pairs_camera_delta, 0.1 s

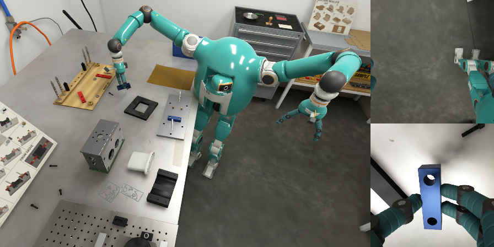R -375 -233 1261, 1 77 64, -51 -55 67, 18, tips 0 -19 145, 12 16 146, -12 16 146. L 457 21 845, -7 66 74, -87 -41 28, 126, tips 0 75 145, 12 -74 147, -12 -74 147. Base. Camera 1804, 8 -66 -75

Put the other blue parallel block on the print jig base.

R: position x=+39 y=+10 z=-9 rotation rx=+1.3 ry=-10.9 rz=-12.4 grip=-15 thumb thumb_x=+0 thumb_y=+11 thumb_z=-4 index index_x=+0 index_y=-8 index_z=-3 middle middle_x=+0 middle_y=-11 middle_z=-4 | L: position x=+0 y=+0 z=+0
